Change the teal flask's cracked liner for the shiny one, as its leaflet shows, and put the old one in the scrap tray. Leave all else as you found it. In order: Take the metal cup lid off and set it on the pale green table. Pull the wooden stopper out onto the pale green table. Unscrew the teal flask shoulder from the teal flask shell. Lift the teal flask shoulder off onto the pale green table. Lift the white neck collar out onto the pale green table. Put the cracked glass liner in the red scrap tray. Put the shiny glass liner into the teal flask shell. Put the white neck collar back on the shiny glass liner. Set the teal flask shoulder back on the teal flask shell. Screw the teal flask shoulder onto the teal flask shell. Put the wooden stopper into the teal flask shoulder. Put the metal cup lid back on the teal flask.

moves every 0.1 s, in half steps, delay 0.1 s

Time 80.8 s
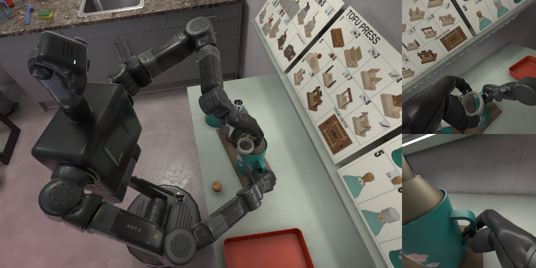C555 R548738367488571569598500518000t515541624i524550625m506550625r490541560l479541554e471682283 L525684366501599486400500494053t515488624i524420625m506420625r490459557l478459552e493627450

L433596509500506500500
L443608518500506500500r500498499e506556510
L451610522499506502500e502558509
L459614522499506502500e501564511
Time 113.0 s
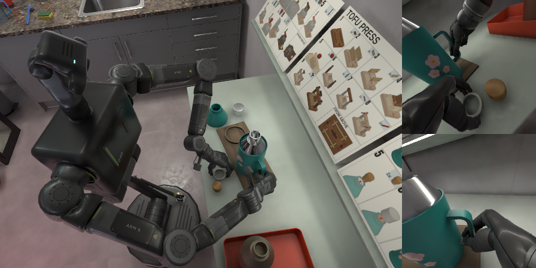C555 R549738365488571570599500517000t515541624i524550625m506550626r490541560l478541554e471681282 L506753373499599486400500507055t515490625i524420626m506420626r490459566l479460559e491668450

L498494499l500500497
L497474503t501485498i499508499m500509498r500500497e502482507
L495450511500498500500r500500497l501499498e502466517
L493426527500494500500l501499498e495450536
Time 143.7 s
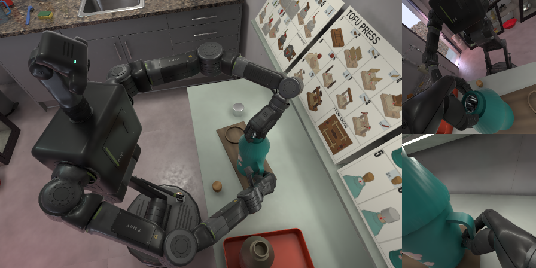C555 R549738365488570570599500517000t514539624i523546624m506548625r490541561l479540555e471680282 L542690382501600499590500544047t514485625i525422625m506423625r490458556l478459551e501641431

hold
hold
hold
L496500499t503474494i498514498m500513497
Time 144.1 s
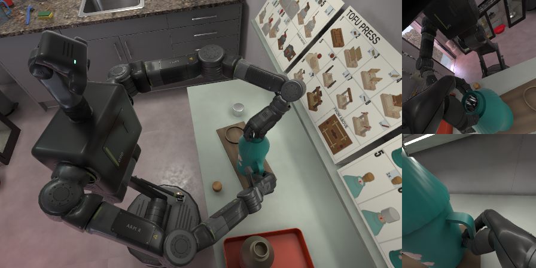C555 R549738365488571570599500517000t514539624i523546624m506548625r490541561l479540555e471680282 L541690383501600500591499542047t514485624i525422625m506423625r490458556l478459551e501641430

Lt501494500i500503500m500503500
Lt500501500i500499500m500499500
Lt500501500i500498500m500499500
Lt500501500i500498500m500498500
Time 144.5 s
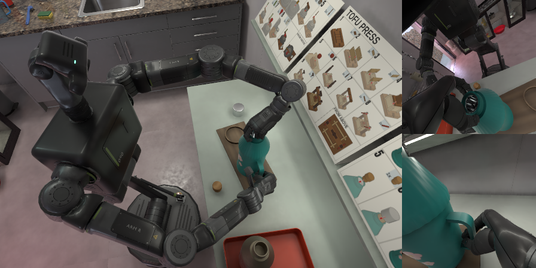C555 R549738365488571570599500517000t514539624i523546624m506548625r490541561l479540555e471680282 L542690383500600500591500542051t514488625i525421625m506422625r490458556l478459551e501641430

Li500497500m500497500
Ri500502500m500501499 Lt501506500i500494500m500493500r500501502l500501502
Li499494500m500493500l500501504
Lt501504500i499497500m500496500r500501506l500501503
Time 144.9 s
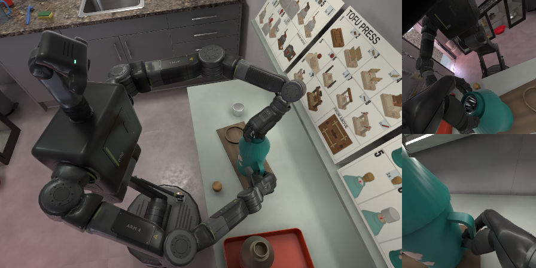C555 R549738365488571570599500517000t514539624i523547624m506549625r490541561l479540555e471680282 L541690383500600500591500542060t514492625i525416625m506417625r490459557l478459552e501641430

Lt501500500r500501504l501502503
L498498499500488500500t501498500l501502503
L498498499500448500500t500498500r500500502l501501503e489494549
Ri500499500m500496500 L498498499501410498500r500500502
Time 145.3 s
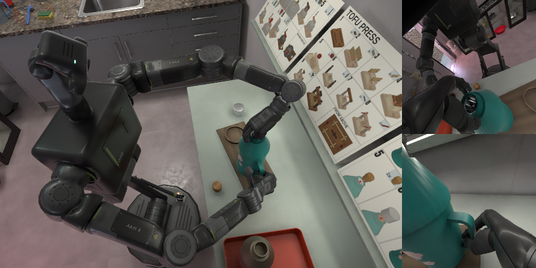C555 R549738365488570570599500517000t514539624i523547624m506549625r490541561l479540555e471681282 L541690383500600500588500547064t515493625i524414625m506414625r490460562l478461557e500641433

L498496501500388500500r500500502l501500502
L496494501498384499500r500500502e456494612
Ri500501500m499500499 L496494501498382499500r500500502l500500501
L496496499499386498500e447472589
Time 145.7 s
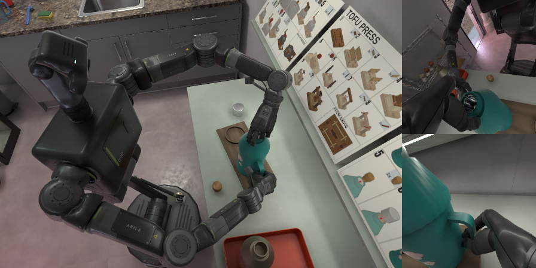C555 R549738365488571570599500517000t514539624i523547625m507548626r490541561l479540555e471680282 L541690383500600501534499594063t515492625i524414625m506414625r490460565l479462559e492639455

L497496497499392498500
Rm500499499 L497496495496402499500e461450544
L497496495496412499500
L499496498498420499500
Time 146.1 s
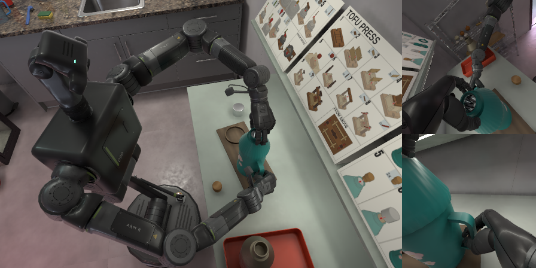C555 R549738365488571570599500517000t514540623i524549625m506549625r490541561l479540555e471681282 L541690383500600500464500593063t515492625i524414625m506414625r490460566l478461559e485630465

L498496499500424500500
L496496499500424500500e498474493
Ri500496499m500496499 L497496497500422500500e509504490
L499496496501420498500e517528490
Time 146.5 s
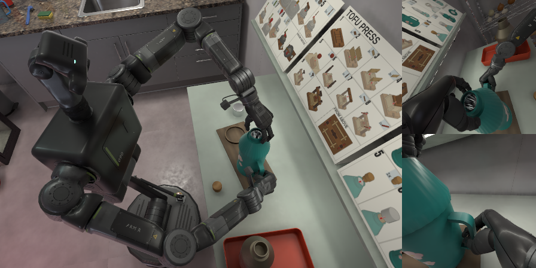C555 R549738365488571570599500517000t514540623i524549625m506549625r490541561l479540555e471681282 L541690383499600500422500563063t515492625i524414625m506414625r490460566l478461559e483625464

L499498498501410498500
Ri499501500m500500499 L499498498500396500500
L499496498500388500500
L499496498502384501500
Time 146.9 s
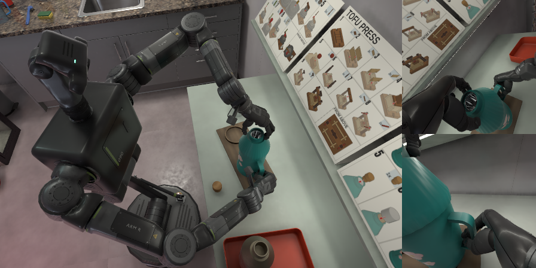C555 R549738365488571570599500517000t514539624i524547625m506549625r490541561l479540555e471681282 L541690383500600499400500504063t515492625i524414625m506414625r490460566l478461559e490626455

L497496497502384501500e542482397
L497498497502384501500
Ri500498500m500496500 L498498499502384501500e532496397
L496498499501384502500e523492398
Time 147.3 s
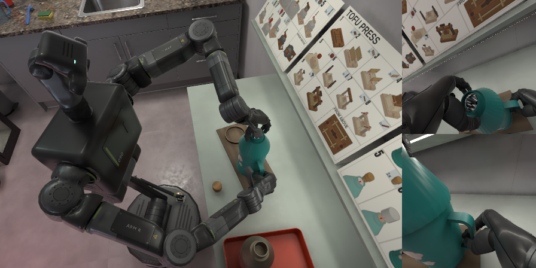C555 R549738365488571570599500517000t514539624i523547624m507550625r490541561l479540555e471681282 L542690383501600499426500433063t515492625i524414625m506414625r490460566l478461559e497624437

Rm499496499 L496498499501384502500e513478396
L496496499502384501500e507484403
Ri500501500m499500498 L496496499502384501500e505494412
Ri499498500m500498499 L496496499500386500500
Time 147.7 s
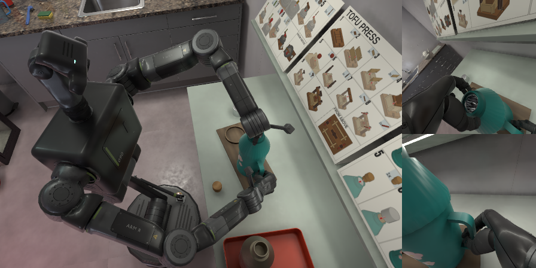C555 R549738365488570570599500517000t514539624i524547624m506548626r490541561l479540555e471681282 L541690383500600500496500400063t515492625i524414625m506414625r490460566l478461559e499621418

L499496498500416500500e506522456
L498500499500460500500
hold
hold
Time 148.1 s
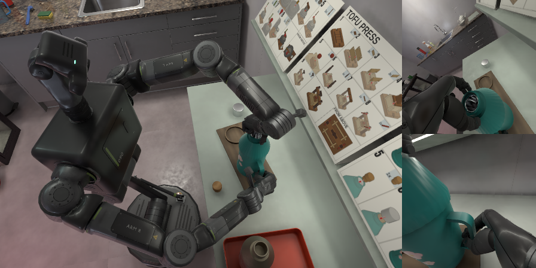C555 R549738365488570570599500517000t514539624i523547625m506548626r490541561l479540555e471680282 L541690383500600500543500410063t515492625i524414625m506414625r490460566l478461559e500624413

hold
Ri500501500m500500499 Lt500497500i500504500m500504500
Lt500496500i500505500m500505500
Ri500499500m500498499 Lt500496500i500505500m500505500
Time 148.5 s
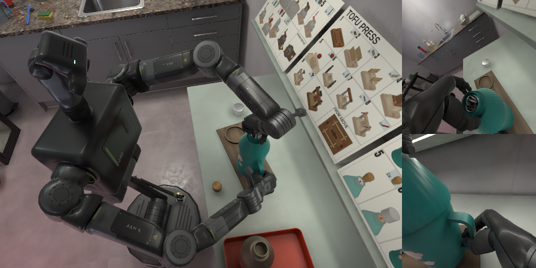C555 R549738365488571570599500517000t514540624i524548625m506549626r490541561l479540555e471681282 L541690383500600500542500409059t515491625i524416625m506416626r490460566l478461559e500624413

Ri500496499m500496499 Lt500496500i500505500m500505500
Ri499496499 Lt500496500i500505500m500505500
Lt500501500i500500499m500505500
Ri499501500m499500499 Lt500499500i500501500m500501500
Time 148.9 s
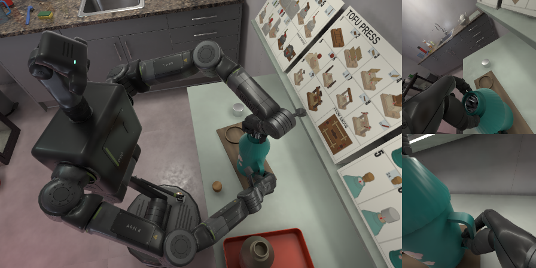C555 R549738365488571570599500517000t514539624i524547625m507548626r490541561l479540555e471681282 L541690383500600500542500409052t515489625i524420625m506422626r490460566l478461559e500624413

Lt501483498i499508499m500507498r500500499l500499499
Lt502468493i499516498m500514496r500500497l501500497
Lt503461489i498520496m500518494l501499497
Ri500498500m500496499 L496498501500506500500m500518494r500500497
L496498501500518500500t503462488i498522495m500521493r500500497l501499498
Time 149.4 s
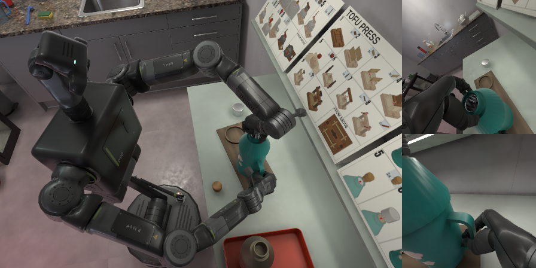C555 R549738365488570570599500517000t514539624i523546624m506549625r490541561l479540555e471681282 L541690383500600500542500409048t515485624i524421625m506423625r490460563l479461557e500624413

L498498501500540500500l500500498
L498498501500572500500r500500497l500500498e491472525
Ri500501500m500500499 L498498501500598500500
L498498499500612500500i497521496r500499497l500499498
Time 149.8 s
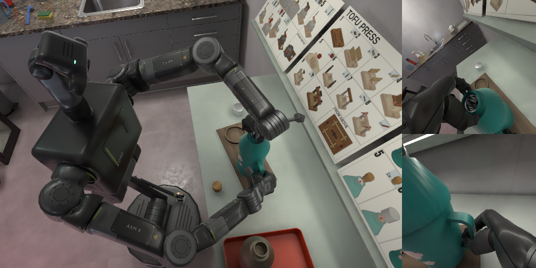C555 R549738365488570570599500517000t514539624i524547624m506548626r490541561l479540555e471681282 L541690383500600500509500400047t515485624i525422625m506423625r490460560l479460554e498619418

L498498499500614500500e482466566
Rm500499499 L498498499500614500500
Ri499496499m500496499 L496500499500612500500r500499498l500499498e476478581
L496500499500612500500
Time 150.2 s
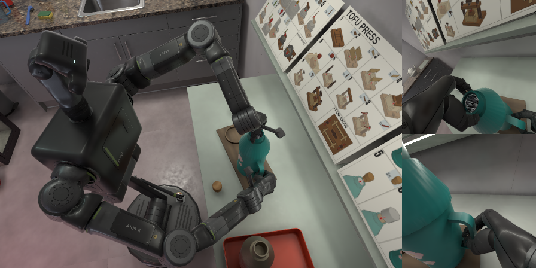C555 R549738365488571570599500517000t514540623i524549625m506549625r490541561l479540555e471681282 L542690383500600500436500423047t516485624i524422625m506423625r490459558l478459552e494613433

L496498499500612500500e468500597
L496500499498614499500r500498499
L496500499498612499500e464520596
L496500499500606500500
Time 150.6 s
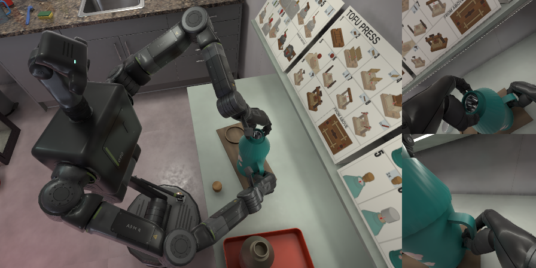C555 R549738365488571570599500517000t514539624i524547625m507548626r490541561l479540555e471681282 L541690383500600500401500490047t515485624i524422625m506423625r490457556l478458551e488615452

L496500499500600500500
L496500499499588502500
L498500499499580502500
L499500498498574501500
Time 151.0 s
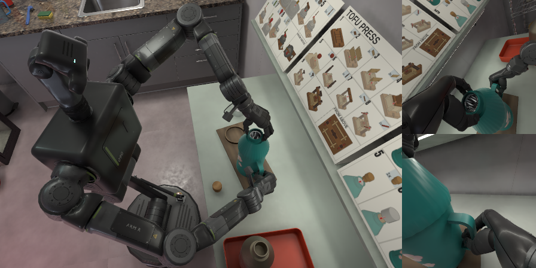C555 R549738365488571570599500517000t514539624i524547625m507548626r490541561l479540555e471681282 L541690383500600501415500553047t515485624i524422625m506423625r490457555l478458551e483620462

L498500499498574499500e502560523
L498500499500574500500e509584519
L498500499500576500500e517594507
L498500499502586501500e527592484
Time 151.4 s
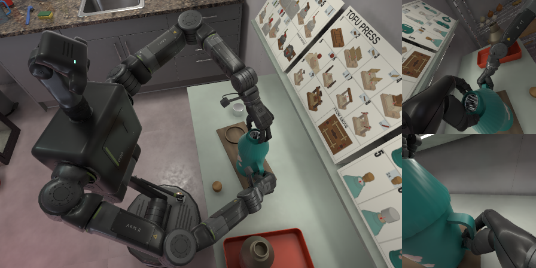C555 R549738365488571570599500517000t514539624i524547625m507548626r490541561l479540555e471681282 L541690383500600500451500587047t515485624i524422625m506423625r490457555l478458551e485634466

L496500499500600500500
L496500499500608500500
L496500499500612500500
L496500499501596498500
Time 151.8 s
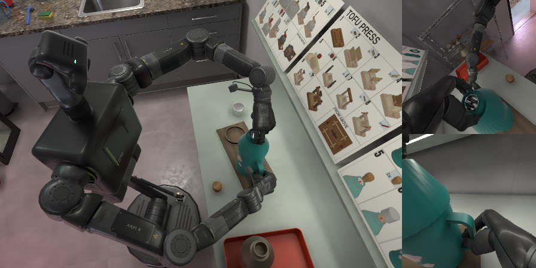C555 R549738365488571570599500517000t514539624i524547625m507548626r490541561l479540555e471681282 L542690383500600499516501599047t515485624i524422625m506423625r490457555l478458551e492645455

L496500499501568498500
Rt500504498m499498499 L496500501502548499500
L496500501502542501500
L496500501502540501500e519488453
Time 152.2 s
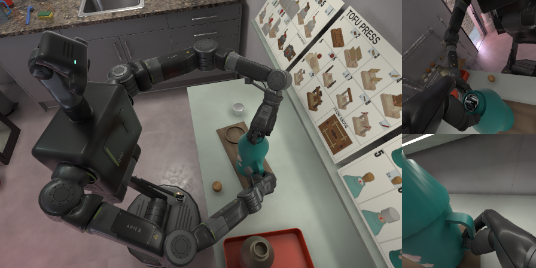C555 R549738365488571570599500517000t514538623i524546624m506548626r490541561l479540555e471680282 L541690383500600499557501582047t519485624i524422625m505424625r490457555l478458551e497646445

Rm500498499 L498500499502536501500t498461488i498522495m501519494
L498500501502526499500
L498500501t496461488
Rt500505499
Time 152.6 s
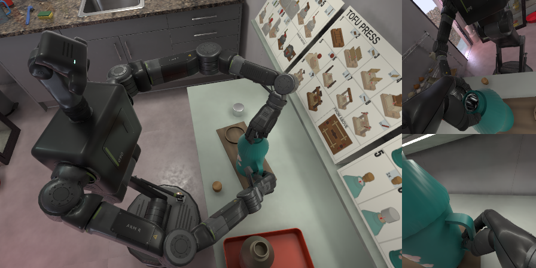C555 R549738365488571570599500517000t514538623i523546624m506547625r490541561l479540555e471680282 L541690382500600499572501569047t520485624i523422625m506424625r490457555l478458551e499644440

Lt495461488
hold
L498500501502506499500t494461488
L498500501502516499500
